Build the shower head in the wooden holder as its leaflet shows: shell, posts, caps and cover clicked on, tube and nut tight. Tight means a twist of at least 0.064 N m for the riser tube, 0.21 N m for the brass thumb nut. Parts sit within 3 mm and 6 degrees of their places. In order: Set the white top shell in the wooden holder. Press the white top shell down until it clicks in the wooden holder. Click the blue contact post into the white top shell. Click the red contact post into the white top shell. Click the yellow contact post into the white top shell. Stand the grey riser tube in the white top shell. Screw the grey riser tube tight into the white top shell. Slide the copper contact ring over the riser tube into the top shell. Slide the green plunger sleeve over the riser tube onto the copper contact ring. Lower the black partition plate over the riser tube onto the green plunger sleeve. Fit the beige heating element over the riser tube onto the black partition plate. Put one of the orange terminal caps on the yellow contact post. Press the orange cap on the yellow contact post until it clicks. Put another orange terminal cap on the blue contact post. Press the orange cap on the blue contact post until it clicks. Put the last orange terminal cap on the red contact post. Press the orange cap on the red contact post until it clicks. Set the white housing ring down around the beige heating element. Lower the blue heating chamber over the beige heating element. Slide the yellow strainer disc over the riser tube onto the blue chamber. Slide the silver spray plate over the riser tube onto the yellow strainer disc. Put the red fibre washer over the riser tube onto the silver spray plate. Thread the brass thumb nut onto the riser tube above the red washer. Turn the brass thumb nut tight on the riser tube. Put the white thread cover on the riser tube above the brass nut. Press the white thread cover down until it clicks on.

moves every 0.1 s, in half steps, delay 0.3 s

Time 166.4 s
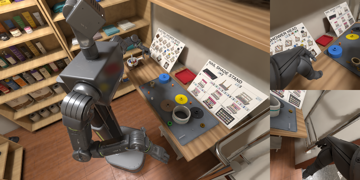C549 R507696306500600500596500472081t513490603i518589604m503590605r489590602l476588586e412671307 L507685510504593464401500489022t513485604i513438605m505464562r491466555l482467550e426644477

L581518347500562498500e574496534
L574520344500562498500e581490537
L566522340500562498500e590494533
L559522337500560498500
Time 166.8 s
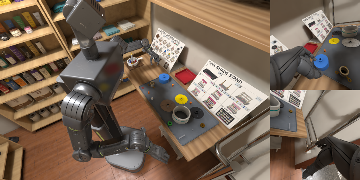C549 R507696306500600500596500472081t513490603i518589604m503590605r489590602l476588586e412671307 L523688486491593465403500524023t513485605i513437605m505464562r491466555l482467550e434644482

L551522336502560498500
L543524335503560496500
L537524334501560496500
L529524332501560496500
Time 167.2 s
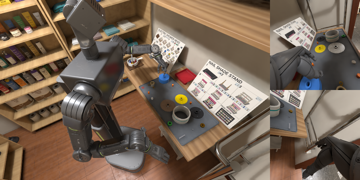C549 R507696306500600500596500472081t513490603i518589604m503590605r489590602l476588586e412671307 L534692456479594472420500560023t513485605i513437605m505464562r491466555l482467550e453644487

L523526332501558496500e619530454
L515528330501558496500e617530442
L509528331501556496500e616526432
L501530332501556496500e612524421
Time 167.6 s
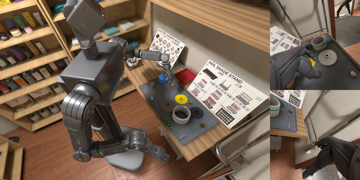C549 R507696306500600500596500472081t513490603i518589604m503590605r489590602l476588586e412671307 L539696432472594480441500581023t513485605i513437605m505464562r491466555l482467550e468648485

L495530331499556496500e608522408
L489534332499554496500e602518395
L484536335499552496500e595514386
L482538347501548496500e578514379
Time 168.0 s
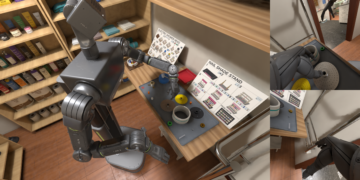C549 R507696306500600500596500472081t513490603i518589604m503590605r489590602l476588586e412671307 L541702404468594491471500596023t513485605i513437605m505464562r491466555l482467550e487653474

L479538365501544496500e563508383
L481536394501534496500e548502402
L486532425499524496500e530500426
L491526456498514498500
